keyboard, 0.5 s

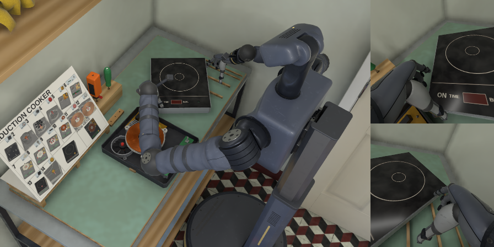R 246 1342 1348, -26 95 -17, -51 1 86, 71, tips 15 -12 123, 16 105 124, 6 43 74, -10 40 66, -22 39 60. L -21 1353 1192, 33 93 17, 50 -2 -87, 71, tips 15 12 123, 15 -104 124, 6 -44 74, -10 -40 66, -21 -39 59. Base. Camera 2253, 7 79 61, 100 -8 0

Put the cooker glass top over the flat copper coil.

R> a6 f5 s63 i1 e22 x1 L> a30 f5 w52 i1 e22 x1
